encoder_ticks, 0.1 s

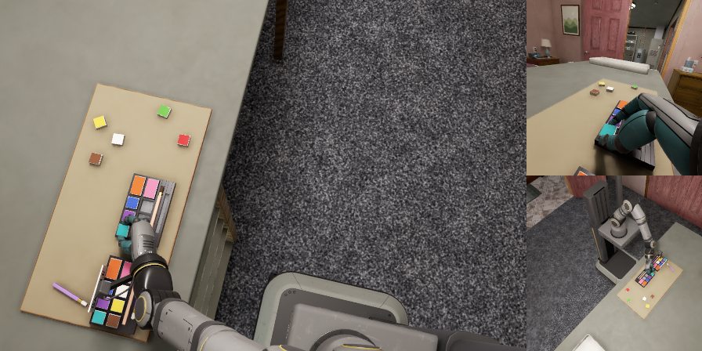R joints -8 21 -15 121 82 -35 3, 528 -157 34, 63 -10 -77, 0 -99 12, 9, tips 13 24 105, 12 55 106, 5 37 56. Torso joints 539. Base. Camera 241 -71 1048, 5 -24 -97, -97 -22 1
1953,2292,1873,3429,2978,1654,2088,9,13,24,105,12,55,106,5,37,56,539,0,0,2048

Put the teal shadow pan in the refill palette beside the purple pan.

1953,2297,1874,3427,2975,1654,2094,0,13,33,103,14,46,104,5,37,56,539,0,0,2048
